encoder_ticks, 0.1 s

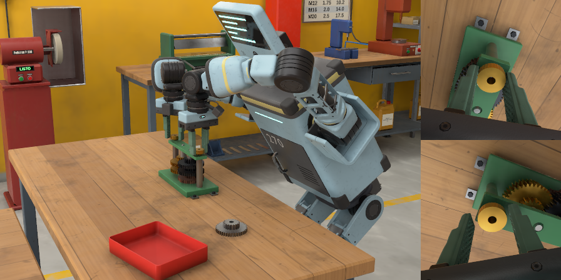R joints 134 26 -79 100 -77 104 -137, 480 -92 139, -1 0 -100, -54 84 0, 42. L joints 164 22 -118 100 -52 76 158, 479 91 139, -1 0 -100, 100 9 -1, 30. Torso joints 329. Base. Camera 1207 1626 643, -43 -86 -27, -89 45 0
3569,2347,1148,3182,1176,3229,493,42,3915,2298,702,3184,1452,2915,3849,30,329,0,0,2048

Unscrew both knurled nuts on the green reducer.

3569,2347,1148,3182,1176,3228,491,42,3914,2298,702,3180,1452,2919,3842,42,329,0,0,2048
